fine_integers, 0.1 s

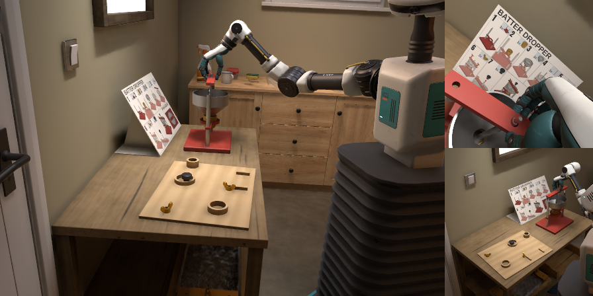R 492 -656 300, 0 2 -100, 97 -23 0, 27, tips 15 27 124, 21 69 125, 5 70 125, -13 70 122, -27 67 110. Base. Camera 807 931 595, -22 -91 -36, -98 21 5
49162,-65576,30009,-24533,-19401,-228,2719,1477,2708,12419,2094,6901,12523,458,6955,12503,-1280,6957,12227,-2747,6741,10957,0,0,0

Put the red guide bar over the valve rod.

49141,-65539,29566,-24532,-19400,-229,1236,1456,4414,11962,2022,5907,12266,393,6569,12345,-1278,6705,12100,-2752,6723,10956,3,-10,-1
